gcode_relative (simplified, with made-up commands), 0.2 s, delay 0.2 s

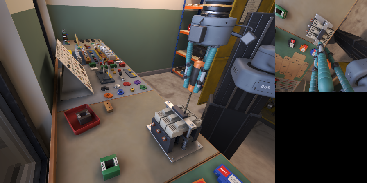R 302 -265 1132, -1 0 -100, -84 -54 0, 28. Base. Camera 732 -283 1345, -78 -32 -54, -41 91 4

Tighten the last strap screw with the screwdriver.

G91 G1 X-8.9 Y-10.6 Z0.7 A-0.3 B-0.2 C18.6 S19.0
